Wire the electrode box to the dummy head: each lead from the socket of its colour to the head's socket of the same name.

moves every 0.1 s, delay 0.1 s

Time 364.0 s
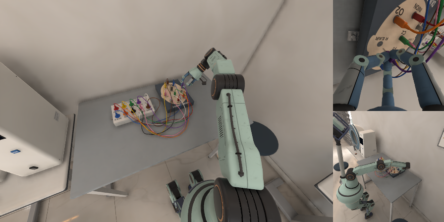C552 R530635413437575482427434482004t500494645i510504646m489504646e560574339 E478552

hold
hold
R499503499500500499500
R499506499500500498500
R499507499
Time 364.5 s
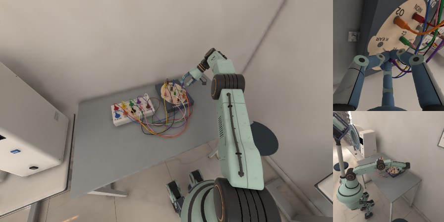C552 R530635413437576482426435482004t500494645i510504646m489504646e560574339 E478552

R499506500
R500506500
R500506500
R500506500
R500506500
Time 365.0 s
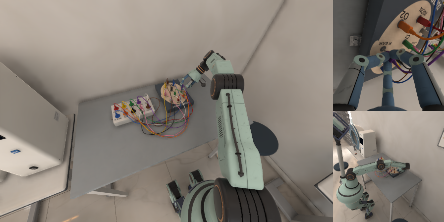C552 R530639413438576482426436482003t500494645i510504646m489504646e559575339 E478552

R500507500
R500508500
R499508500
R499508500
R499508500
